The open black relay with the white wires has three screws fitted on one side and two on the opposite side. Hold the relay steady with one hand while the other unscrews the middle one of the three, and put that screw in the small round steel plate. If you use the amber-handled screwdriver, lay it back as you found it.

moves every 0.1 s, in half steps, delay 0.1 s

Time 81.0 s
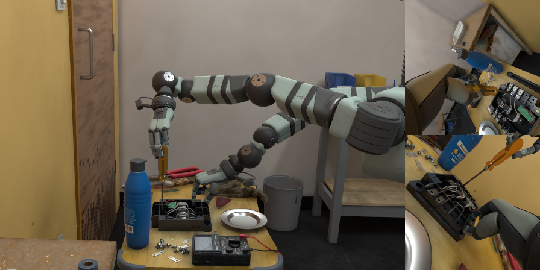C516 R504639558469595495406469486007t513525604i513551606m506538553r491536546e595569599 L477594540517598494519503598016t514476604i520449605m505445604r491464547e544551545

L505492503500552500500t499482494i499504499m499513495
L506494500500564500500
L510496499498574499500
L509496502498586501500e525376433
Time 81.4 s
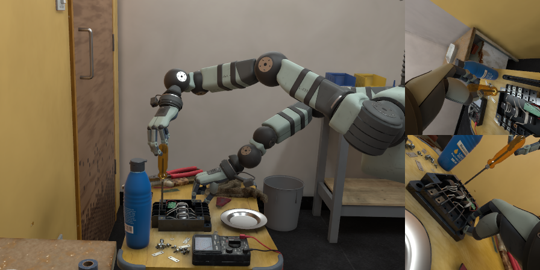C516 R504639558469595495406469486007t513525604i513551606m506538553r491536546e595569599 L477593540513598488555503584016t514475604i520449605m504445605r491464547e549538545

L508498506500596500500
L510500507502606499500
L512500505502612499500
L513500501502618499500t498483494
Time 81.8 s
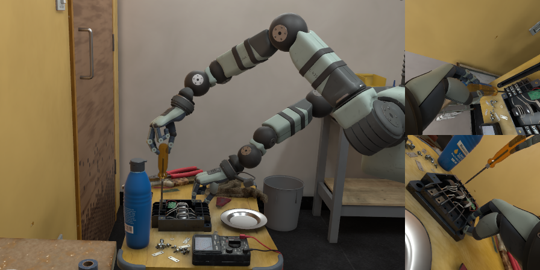C516 R504639558469595495406469486007t513525604i513551606m506538553r491536546e595569599 L478593541502598482596503528016t514475604i520449605m504445605r491464547e554514529

L512500497502618499500
L511502495502616499500
L509500493502616499500
L506500492502618499500
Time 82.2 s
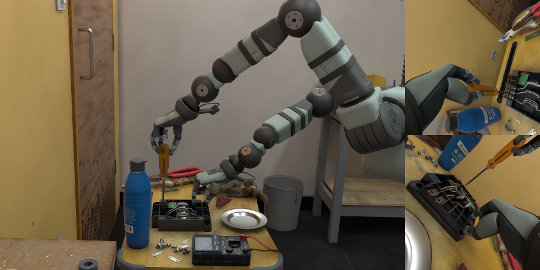C516 R504639558469595495406469486007t513525604i513551606m506538553r491536546e595569599 L480593541488598487585503447016t513475604i520449605m504445605r491464547e555505505

L504500491502618499500
L499500490501612502500
L499500488501606502500
L499502490500586500500
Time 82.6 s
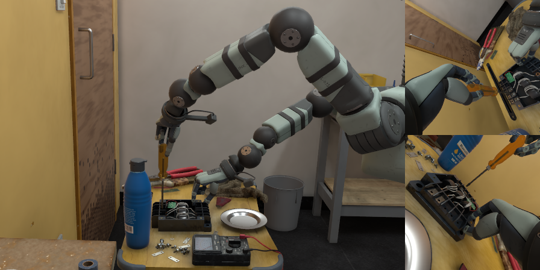C516 R504639558469595495406469486007t513525604i513551606m506538553r491536546e595569599 L480593539481598501519504402016t513475604i520449605m504445605r491464547e548511487

L500504492500566500500
L501506496500538500500t498483494i499504498m501513494
L502506499500516500500
L502504501
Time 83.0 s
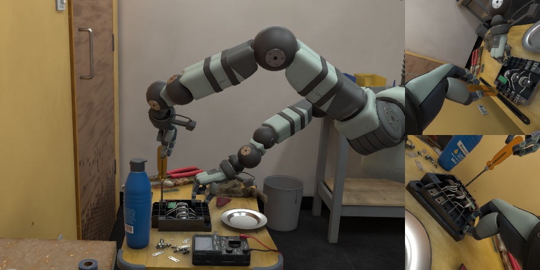C516 R504639558469595495406469486007t513525604i513551606m506538553r491536546e595569599 L480594538483598508479504402016t512475604i520449605m505445605r491464547e540521485

hold
L502498499500498500500
hold
hold
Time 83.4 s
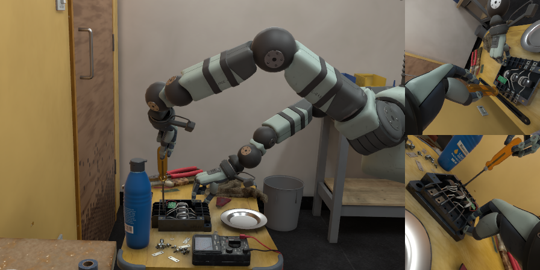C516 R504639558469595495406469486007t513525604i513551606m506538553r491536546e595569599 L480595538483598508478504402016t511476604i520450605m505444605r491464547e539521485

L502500501500502500500
L501504502500506500500
L499506502
L500506500
L502506499
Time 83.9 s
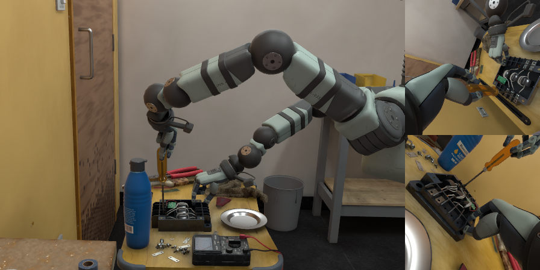C516 R504639558469595495406469486007t513525604i513551606m506538553r491536546e595569599 L479596538484598508476504403016t511475604i520450605m505444605r491464547e538523485

L504508501
L504508501500488500500
L504508501500474500500t502483494i500502499m499514494
L502506501498452501500
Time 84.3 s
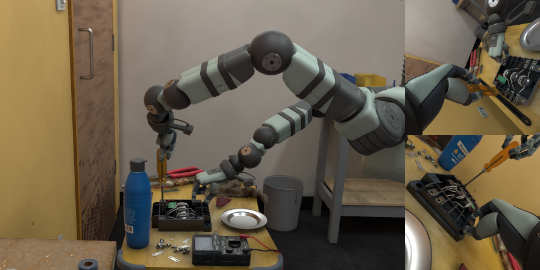C516 R504639558469595495406469486007t513525604i513551606m506538553r491536546e595569599 L479597539483598508478504402016t510475604i520450604m505444605r491464547e539522486

L502506501498434499500
L505506503498418499500
L503506503498408501500e535458521
L502506501498404501500
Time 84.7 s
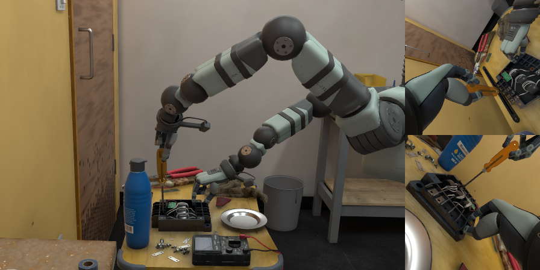C516 R504639558469595495406469486007t513525604i513551606m506538553r491536546e595569599 L479597539482598500521504402016t511475603i520450604m505444605r491464547e545514487

L500506500500402500500
L501506502500400500500
L501506502498400501500t503483495i499503500
L499506502498400501500
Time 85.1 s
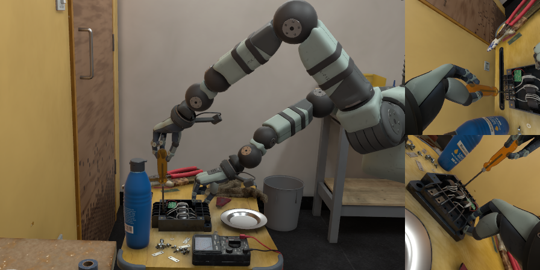C516 R504639558469595495406469486007t513525604i513551606m506538553r491536546e595569599 L479597540486598489578504438016t511475603i520449604m505444605r491464547e551507497

L499506502498400501500
L498506501498400501500
L498504501498400501500
L496504499500402500500
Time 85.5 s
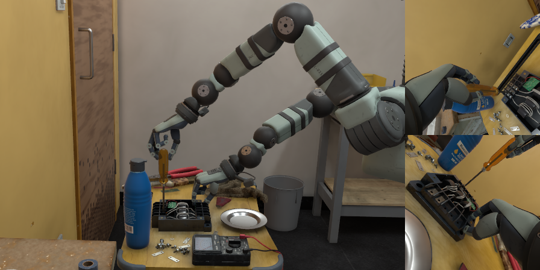C516 R504639558469595495406469486007t513525604i513551606m506538553r491536546e595569599 L479597540497598482600504503016t512475604i520449605m505444605r491464547e554509519

L498504499500400500500
L499504498498404501500
L499506498498412501500
L499506498500418500500
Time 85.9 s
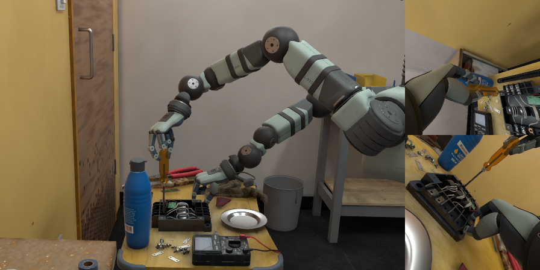C516 R504639558469595495406469486007t513525604i513551606m506538553r491536546e595569599 L478597539510598484575503566016t512475604i520449605m505444605r491464547e550524536

L501506502501426502500e483628549
L502506506501434502500e481600520
L506504500498442501500
R502504499 L506504498498452499500
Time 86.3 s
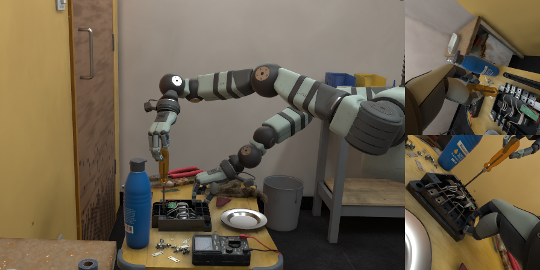C516 R504639558469595495406469486007t513525604i513551606m506538553r491536546e595569599 L477597540516598492530503595016t512475604i520449605m505444605r491464547e546547546

L506500498498470499500e480528481
L504494499500486500500
L504486499
L504482499500500500500
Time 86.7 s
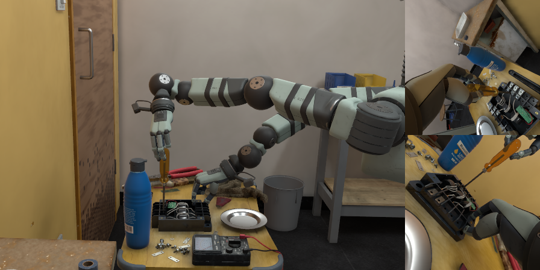C516 R504639558469595495406469486007t513525604i513551606m506538553r491536546e595569599 L478597540518598495508504600016t513475604i520449605m505444605r491464547e542553543

L504482501500514500500
L504486501500534500500t500483494i499505498
R504504501 L504490501501558502500e543424519
L506494500500580500500e548388501
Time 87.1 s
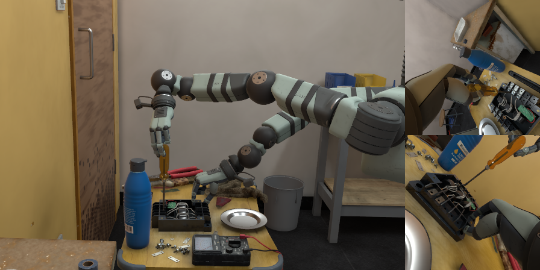C516 R504639558469595495406469486007t513525604i513551606m506538553r491536546e595569599 L478594540517598494518503598016t513475604i520449605m504445605r491464547e545548545

L508496500498596501500
L508496500498604501500
L509498504500612500500
L509500504502614499500e535408426
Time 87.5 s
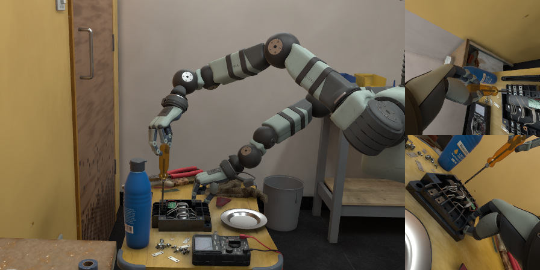C516 R504639558469595495406469486007t513525604i513551606m506538553r491536546e595569599 L478593539510598484573504568016t513475604i520449605m504445605r491464547e555522540

L509500502502616501500t499483495i499504499
L508500498502618501500
L507500496502620499500
L507500494500618500500
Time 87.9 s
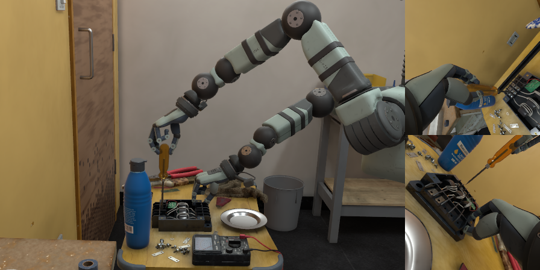C516 R504639558469595495406469486007t513525604i513551606m506538553r491536546e595569599 L479593540495598483599504490016t513476604i520449605m504445605r491464547e560506522

L504500493501618502500
L502500491501618502500
L500500492501616502500
L497502490500608500500
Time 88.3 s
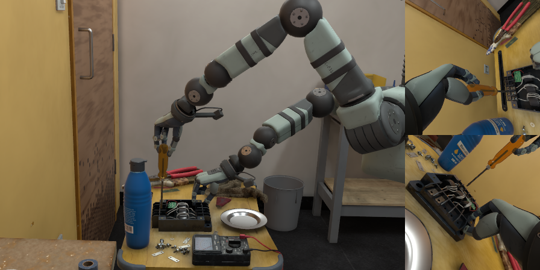C516 R504639557469595495406469486007t513525604i513551606m506538553r491536546e595569599 L480593540483598493559505419016t513476604i520449605m504445605r491464547e554505500

L498502492500594500500
L498504494500574500500
L501506496500548500500t499482494m500513495
L501506498500520500500
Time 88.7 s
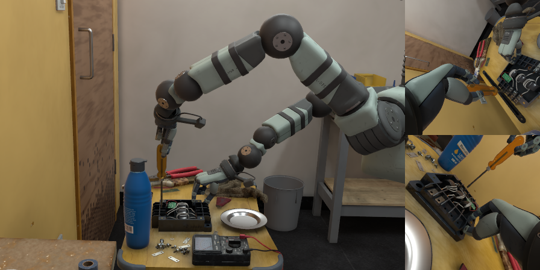C516 R504639557469595495406469486007t513525604i513551606m506538553r491536546e595569599 L479594539481598506495505400016t513476604i520449605m504445605r491464547e543516491

L502504499
hold
hold
hold
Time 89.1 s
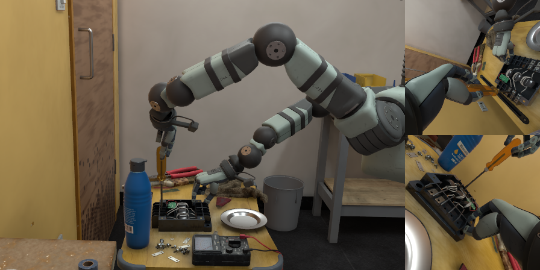C516 R504639557469595495406469486007t513525604i513551606m506538553r491536546e595569599 L479595538482598507486505401016t512475604i520449605m505444605r491464547e540519490

L507500496500496500500
L512502492500492500500
L511504495498492501500
L506506498
L502508501
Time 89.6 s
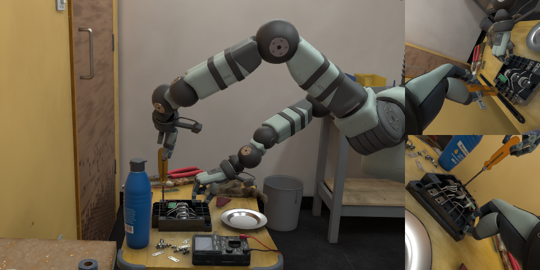C516 R504639557469595495406469486007t513525604i513551606m506538553r491536546e595569599 L480596537482598506490504401016t512475604i520449605m505444605r491464547e542517490

L502510501500498500500
L502508501500486500500
L504508501500472500500
L505506503500452500500
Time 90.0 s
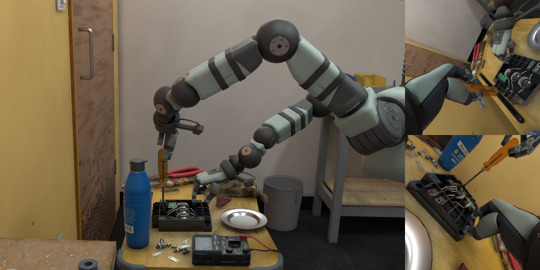C516 R504639557469595495406469486007t513525604i513551606m506538553r491536546e595569599 L480597538481598506494504400016t511475604i520450605m505444605r491464547e542517491

L505506505499434498500
L505508505498418499500
L504508505498410499500
L504506507498406501500
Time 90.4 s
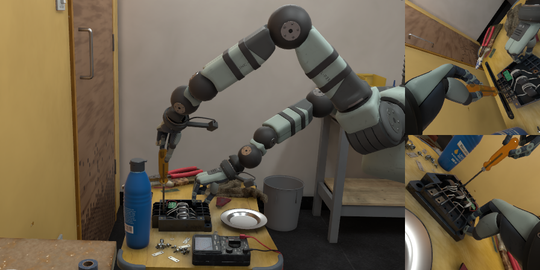C516 R504639557469595495406469486007t513525604i513551606m506538553r491536546e595569599 L481597538481598497536505407016t510475604i520450605m505444605r491464547e549509495

L502506508498406501500
L500506506498406501500
L498506507500406500500
L498506507500406500500t502483494m500514494
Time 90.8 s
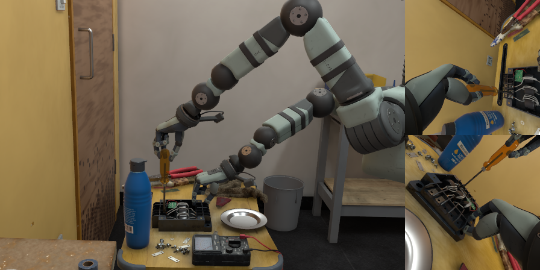C516 R504639558469595495406469486007t513525604i513551606m506538553r491536546e595569599 L481597540487598486586504448016t510475604i520450605m505444605r491464547e557504512

L495506505500404500500
L495506505498404501500
L495506504498404501500
L494504502500404500500
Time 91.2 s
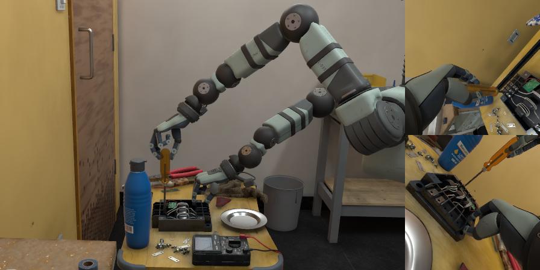C516 R504639558469595495406469486007t513525604i513551606m506538553r491536546e595569599 L480597541498598481599504512016t511475604i520450605m505444605r491464547e559510529

L494504500500404500500
L493504498498406501500
L495506497498406501500
L496506499501410502500t503482494
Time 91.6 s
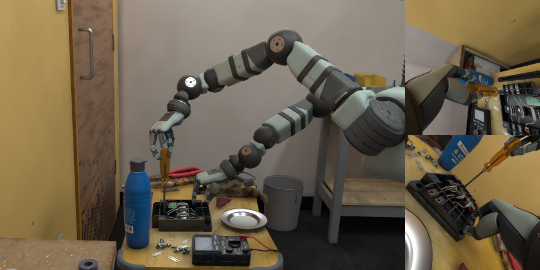C516 R504639558469595495406469486007t513525604i513551606m506538553r491536546e595569599 L478597540511598484570504571016t511475604i520450605m505444605r491464547e554526542

L497506503502418501500
L501506502500434500500
L504504499499452498500
L506498498499474498500e479522477
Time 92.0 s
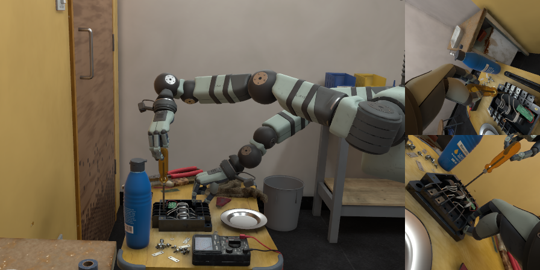C516 R504639558469595495406469486007t513525604i513551606m506538553r491536546e595569599 L477597541517598493520504598016t512475604i520450605m505445605r491464547e544552545

L506492498
L506486498
L504482499500502500500e502486501
L504482501500518500500e518468514
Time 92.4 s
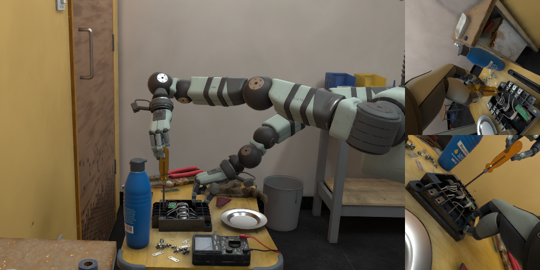C516 R504639558469595495406469486007t513525604i513551606m506538553r491536546e595569599 L477596541519598495509504600016t513476604i520449605m505445605r491464547e542553543

L507486502501538502500
L509490504501564502500
L511496501500586500500
L513496501498600501500
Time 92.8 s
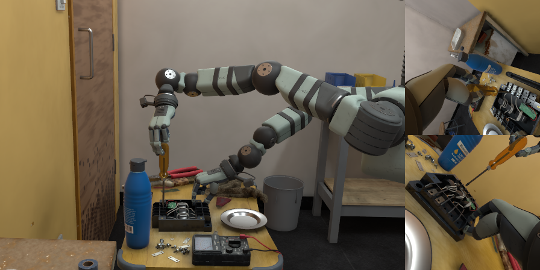C516 R504639558469595495406469486007t513525604i513551606m506538553r491536546e595569599 L477593541517598491534503594016t513476604i520449605m505445605r491464547e549541547

L513498501498606501500e555382458
L513498501500612500500e552398448
L514500498500616500500e538414437
L513500496502620499500e526430428
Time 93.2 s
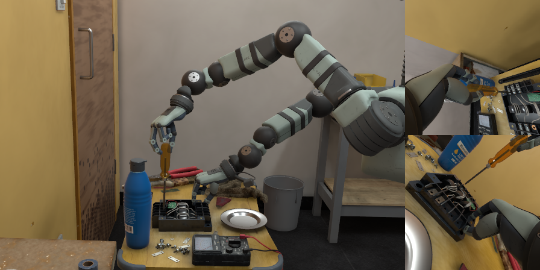C516 R504639558469595495406469486007t513525604i513551606m506538553r491536546e595569599 L479593541506598481589504545016t513476604i520449605m505445605r491464547e561516539

L511500495502618499500t500482494m500513495
L510500491502618499500
L507500490502618499500
L503500489502618499500
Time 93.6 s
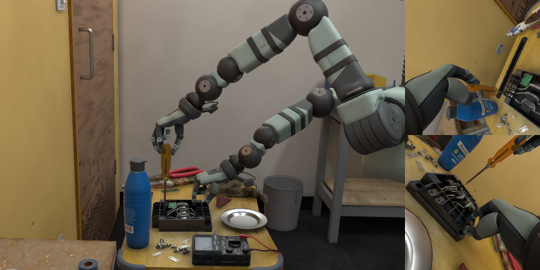C516 R504639558469595495406469486007t513525604i513551606m506538553r491536546e595569599 L481593540490598483593503462016t513476604i520449605m505445605r491464547e563504522

L499500488500618500500
L496500487500614500500
L494502487500606500500
L495504489500588500500
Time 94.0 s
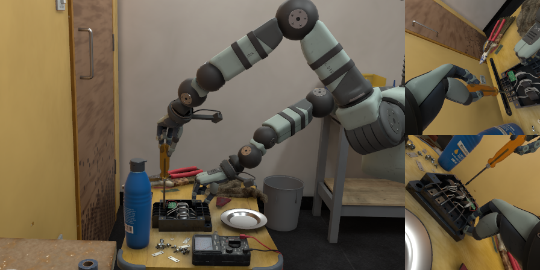C516 R504639557469595495406469486007t513525604i513551606m506538553r491536546e595569599 L481593539481598497535504406016t512476604i520449605m505444605r491464547e551507501

L498506492500566500500
L499504496500538500500
L501506498500516500500
hold
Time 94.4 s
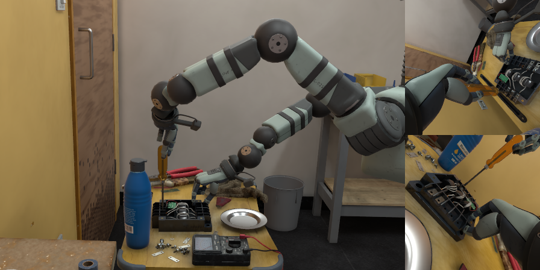C516 R504639557469595495406469486007t513525604i513551606m506538553r491536546e595569599 L480594537481598506486504401016t512476604i520449605m505444605r491464547e541518494

hold
hold
L503502503500496500500
L505504505500494500500
